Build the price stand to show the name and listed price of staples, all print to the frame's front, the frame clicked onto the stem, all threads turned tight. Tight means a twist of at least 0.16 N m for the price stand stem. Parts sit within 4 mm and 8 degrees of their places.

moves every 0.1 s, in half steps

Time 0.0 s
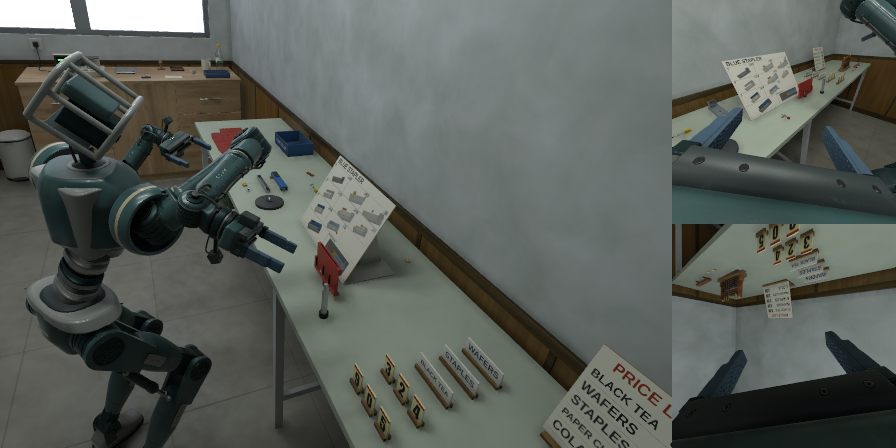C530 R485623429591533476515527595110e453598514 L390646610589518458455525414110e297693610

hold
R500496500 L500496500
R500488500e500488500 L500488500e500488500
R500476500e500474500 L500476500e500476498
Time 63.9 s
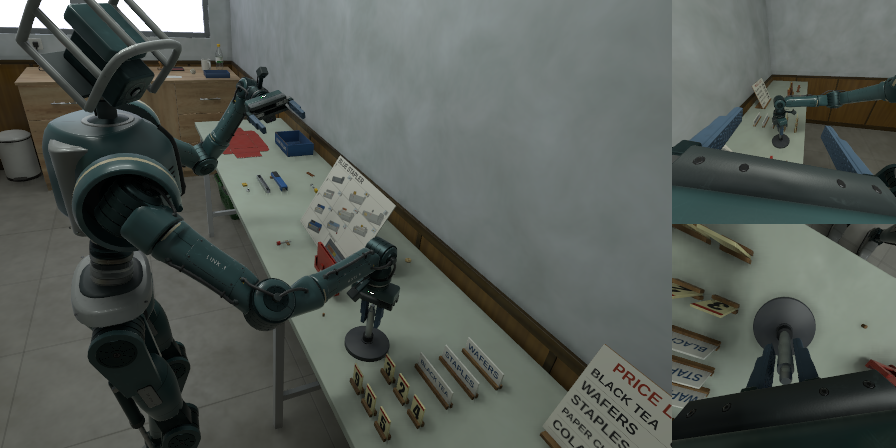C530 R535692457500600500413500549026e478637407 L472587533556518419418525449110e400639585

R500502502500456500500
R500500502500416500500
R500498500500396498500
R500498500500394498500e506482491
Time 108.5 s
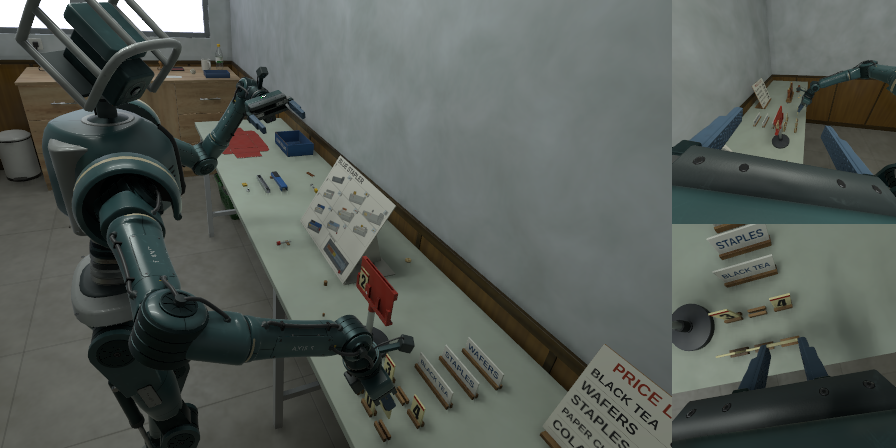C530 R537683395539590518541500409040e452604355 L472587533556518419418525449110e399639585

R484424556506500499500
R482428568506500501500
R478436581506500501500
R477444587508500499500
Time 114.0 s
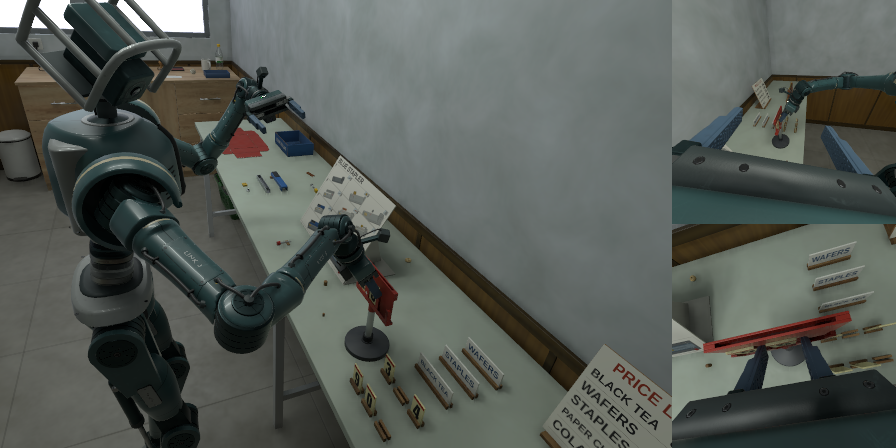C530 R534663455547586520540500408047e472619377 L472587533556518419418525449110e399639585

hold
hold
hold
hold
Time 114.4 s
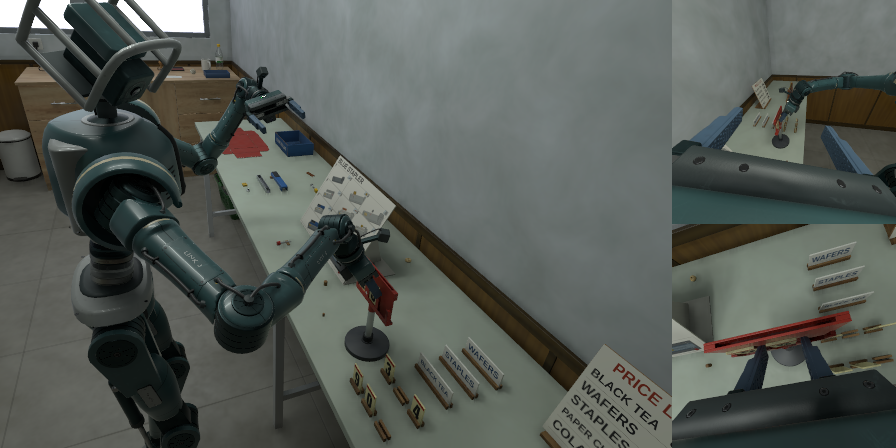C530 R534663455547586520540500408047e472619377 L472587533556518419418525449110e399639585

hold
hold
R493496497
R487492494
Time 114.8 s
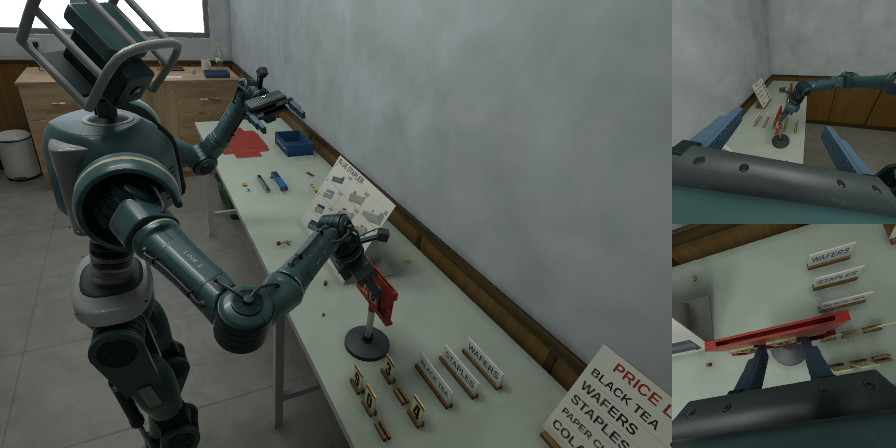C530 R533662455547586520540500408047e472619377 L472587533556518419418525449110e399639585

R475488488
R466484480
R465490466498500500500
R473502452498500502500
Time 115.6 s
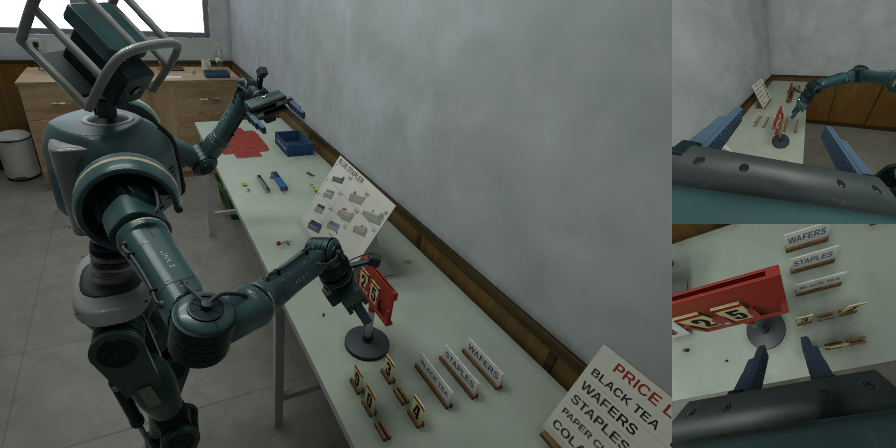C530 R527668434544588519540500408047e460611362 L472587533556518419418525449110e399639585

R513554414497500505500
R513554414497500505500
R513554416497500505500
R514552420499500504500
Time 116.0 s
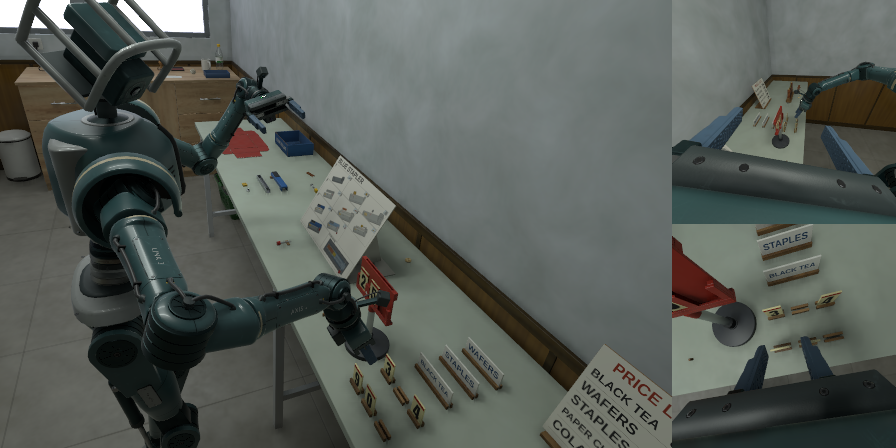C530 R529680416541590518540500408047e455607357 L472587533556518419418525449110e399639585

R512552435499500504500
R509548450
R505538473
R502524487
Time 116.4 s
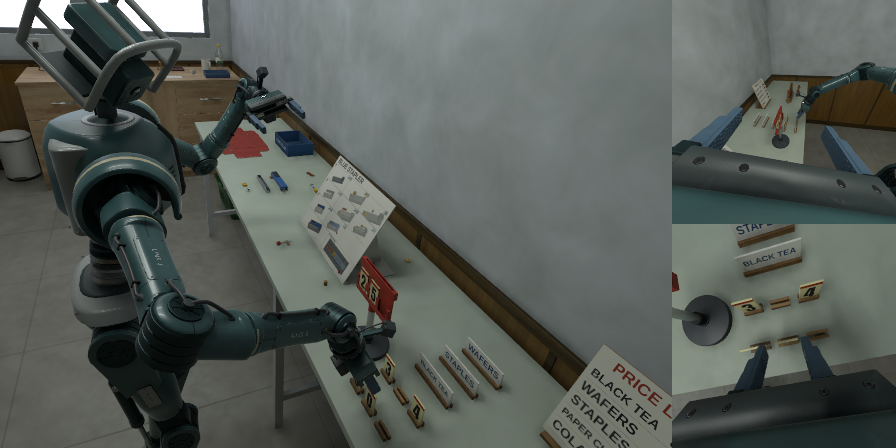C530 R531689407539590518540500409047e453607357 L472587533556518419418525449110e399639585

R499512496
hold
R500500500
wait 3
R500498502
R503498504
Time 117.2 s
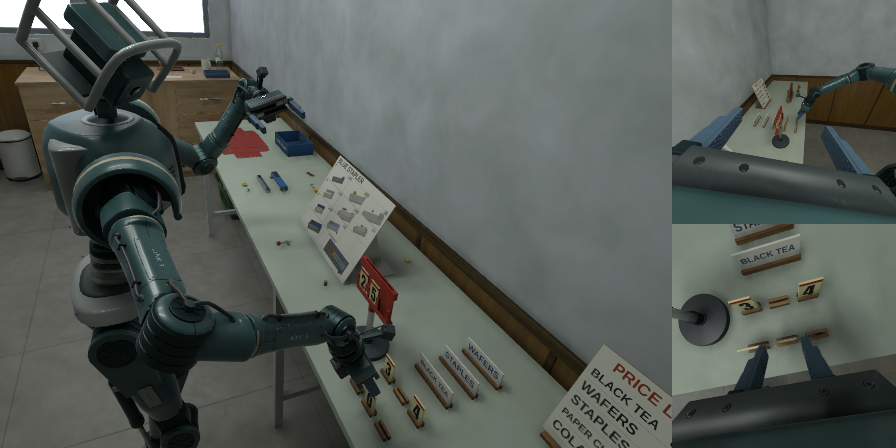C530 R531690407539590517540500408047e454608357 L472587533556518419418525449110e399639585

hold
hold
hold
R500518498500500502500
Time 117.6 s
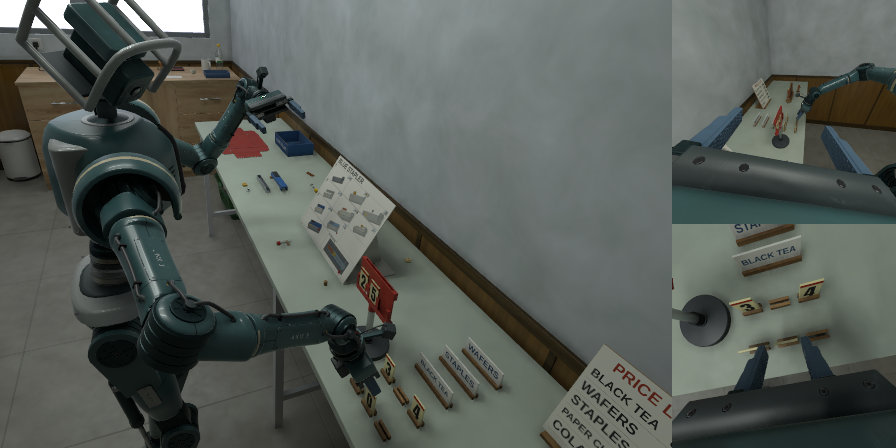C530 R531690407539590517540500408047e454608357 L472587533556518419418525449110e399639585

R500534498
R500544498
R502542500
R502534498498500500500
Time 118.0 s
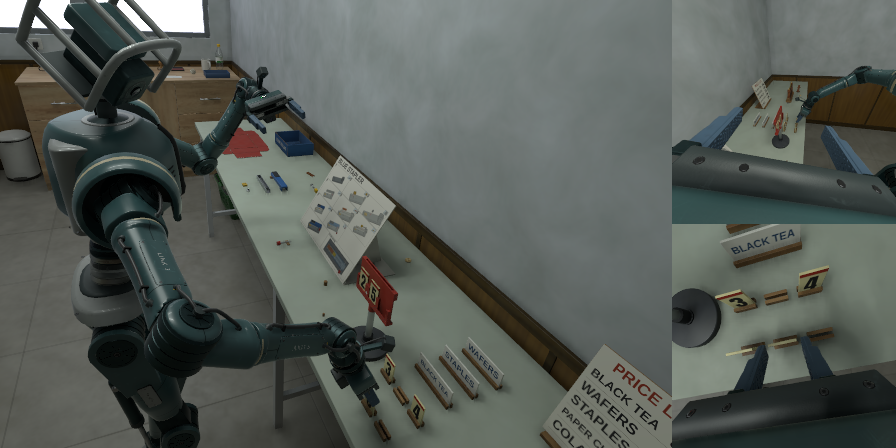C530 R531698407538591518541501409047e455612359 L472587533556518419418525449110e399639585

R500522500
hold
hold
hold
R500500500500500500497
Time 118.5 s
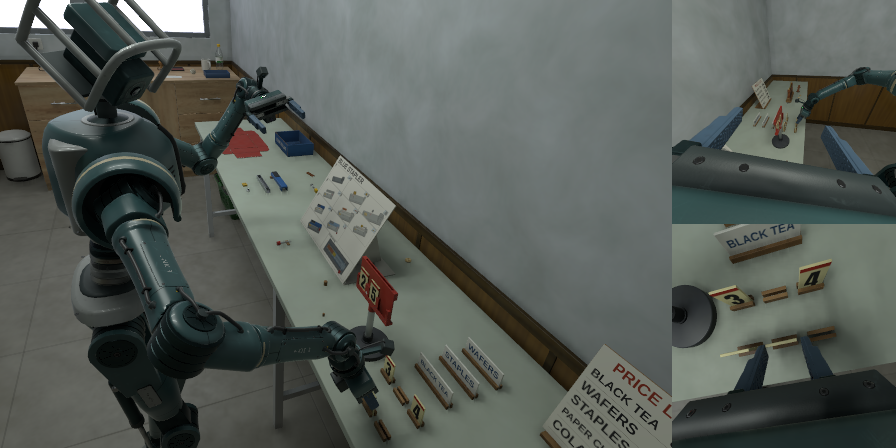C530 R531700407538591517540500409047e456613359 L472587533556518419418525449110e399639585

hold
R500500500500500500497
hold
R500500500500500500497
hold
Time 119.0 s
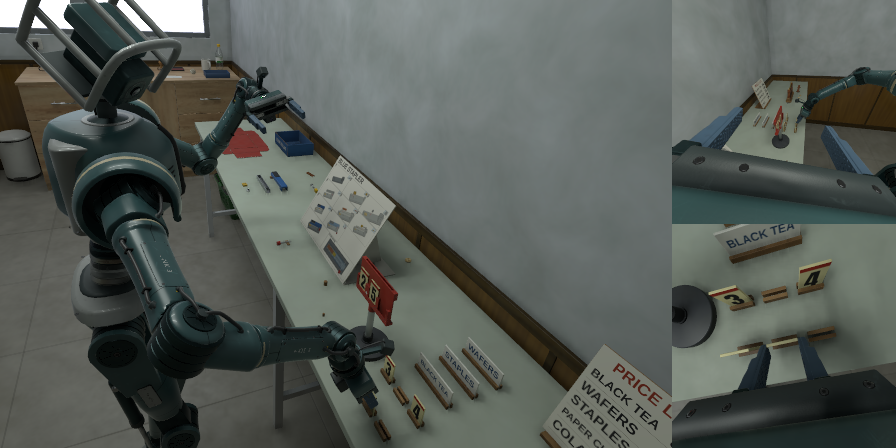C530 R531700407538591517540500409040e456613359 L472587533556518419418525449110e399639585

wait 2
R500496500
R500488500
R500474500
R498462500
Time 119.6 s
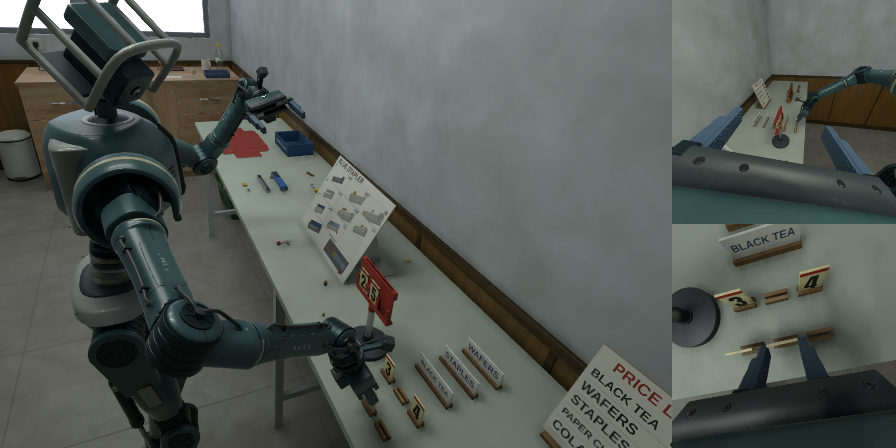C530 R531698407538591517541500409040e455612359 L472587533556518419418525449110e399639585

R498456500
R498460502
R502472500
hold
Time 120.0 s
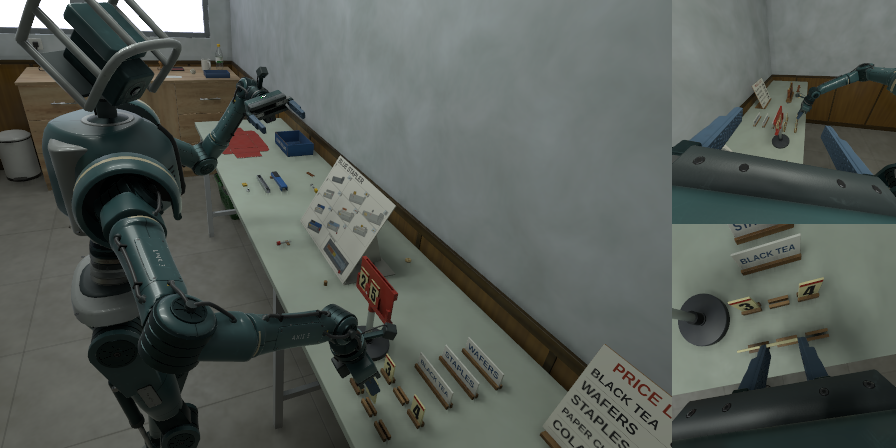C530 R531690407538591517540500409040e454608357 L472587533556518419418525449110e399639585

R500498500
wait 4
R500502498
hold
hold
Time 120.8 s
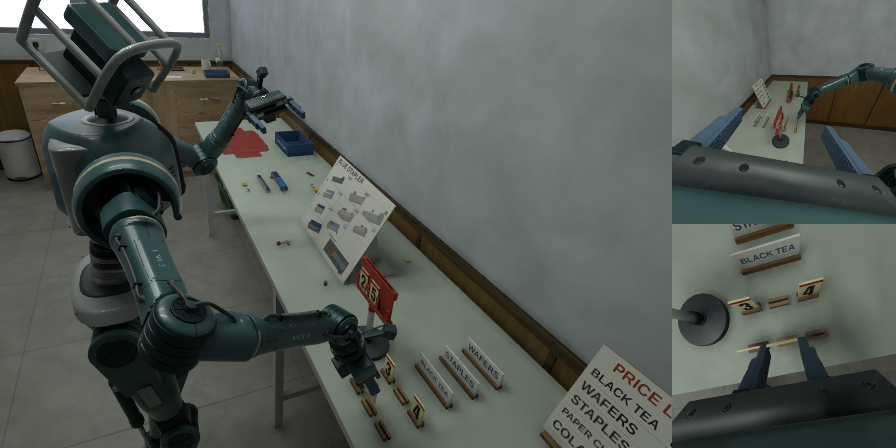C530 R531690407538591517540500409040e454608357 L472587533556518419418525449110e399639585

hold
R498482502
R497462509502500500500
R496438523504500499500
R495424538506500499500
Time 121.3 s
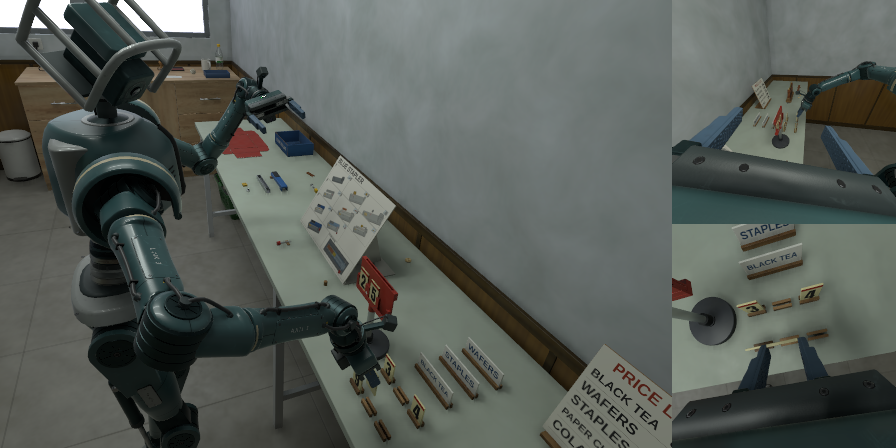C530 R530683409538591518540501408040e453606356 L472587533556518419418525449110e399639585

R493416552508500499500
R491418561508500499500
R490420569510500498500
R489424575510500498500
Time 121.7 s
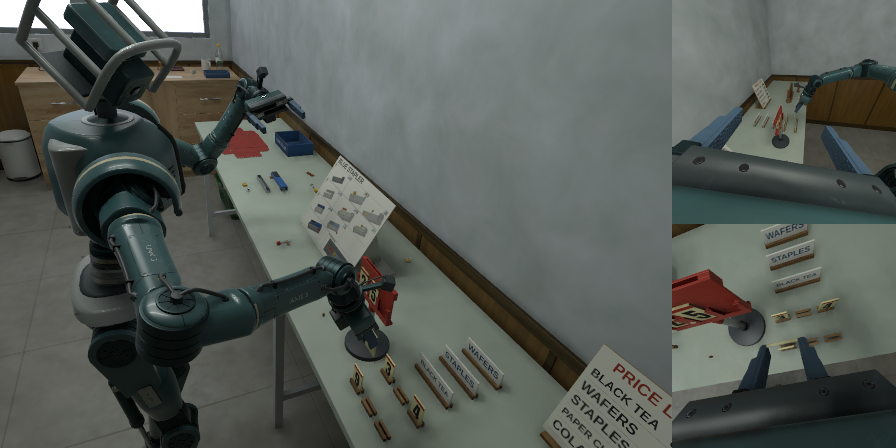C530 R529666421540589523540506408040e453604356 L472587533556518419418525449110e399639585

R492432577510500500500e528508519
R498440576510500500500
R512456565
R524472553504500499500
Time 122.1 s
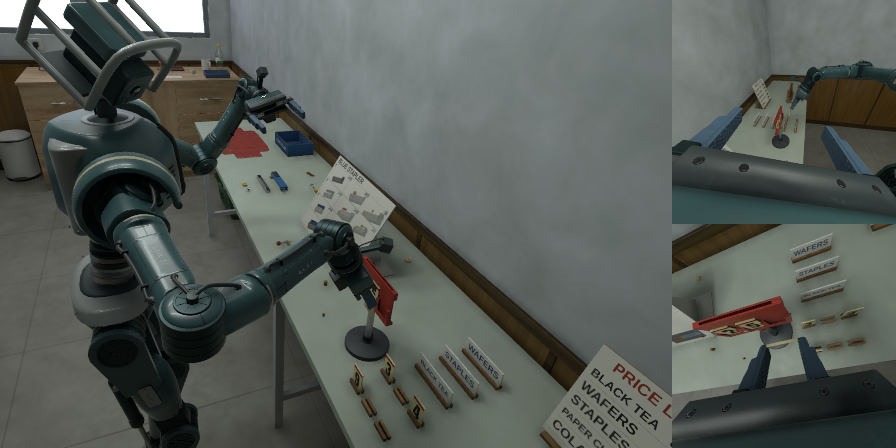C530 R529653436540587528540511409040e460607361 L472587533556518419418525449110e399639585

R535488536504500499500
R537498524
R527502513
R516500507
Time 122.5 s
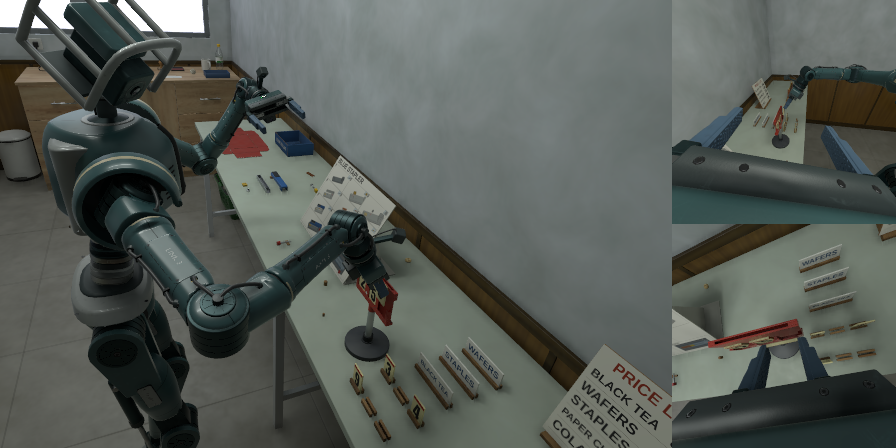C530 R536651442540587530540513409040e466611367 L472587533556518419418525449110e399639585

hold
R502500502
hold
hold
hold
